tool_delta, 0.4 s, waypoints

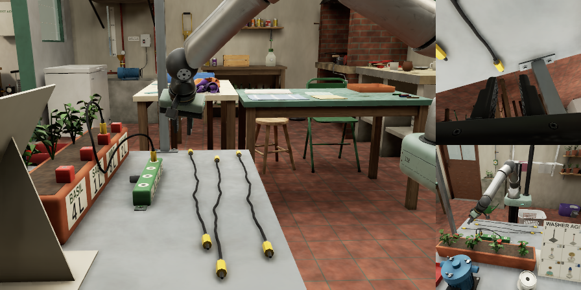R -98 222 1097, -7 81 58, -98 -15 9, 26. Base. Camera 316, 0 24 97, 100 1 0

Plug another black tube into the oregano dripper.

R489481552500482474500 B500500500
